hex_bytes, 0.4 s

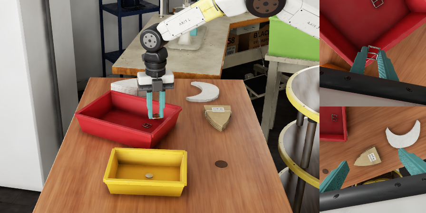R 131 443 1506, 0 100 0, 20 0 98, 110. L -8 664 1261, 1 100 0, 99 -1 16, 25. Camera 777, 0 45 89, 100 -1 0

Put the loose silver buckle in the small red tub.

8007FF800800800800000AA75CA9FF800800800FFF
